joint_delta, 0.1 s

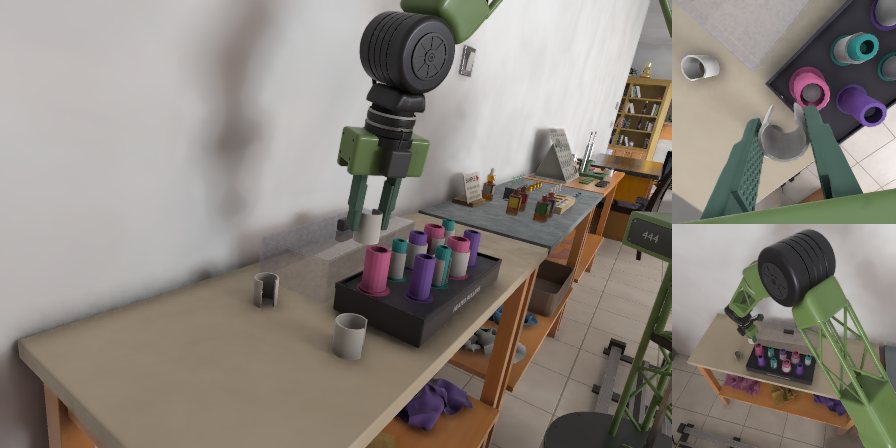R joints -5 43 100 -13 37 98, 880 31 147, 2 -14 -99, -99 -13 -1, 37. Torso joints 654. Base. Camera 1114 600 332, -30 -91 -29, -95 28 11

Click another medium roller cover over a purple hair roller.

R492473570488464523491
